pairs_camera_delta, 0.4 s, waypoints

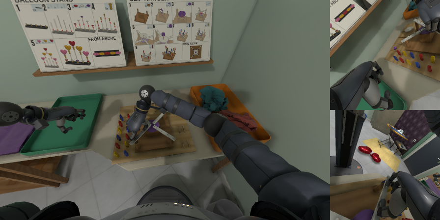R -127 125 567, 0 66 75, -59 61 -53, 24, tips 16 20 107, 17 73 107, 6 45 63, -10 42 56, -22 42 51. L -422 69 531, 0 65 76, -37 71 -61, 30, tips 16 -16 107, 16 -78 107, 7 -43 74, -10 -40 66, -21 -39 60. Base. Head 0 49. Camera 636, 0 -66 -75

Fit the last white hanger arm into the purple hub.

R: position x=+0 y=+5 z=+5 rotation rx=+0.0 ry=+0.0 rz=+0.1 grip=-15 thumb thumb_x=+0 thumb_y=+6 thumb_z=-2 index index_x=+1 index_y=-6 index_z=-2 middle middle_x=+0 middle_y=+0 middle_z=+0 ring ring_x=+0 ring_y=+0 ring_z=+0 little little_x=+1 little_y=-1 little_z=+1 | L: position x=+0 y=+0 z=+0 grip=+1 thumb thumb_x=+0 thumb_y=+0 thumb_z=+0 index index_x=+0 index_y=+1 index_z=+0 middle middle_x=+0 middle_y=-1 middle_z=-1 ring ring_x=+0 ring_y=+0 ring_z=+0 little little_x=+0 little_y=+0 little_z=+0 | base forward=+0 left=+0 turn_left=+0.0
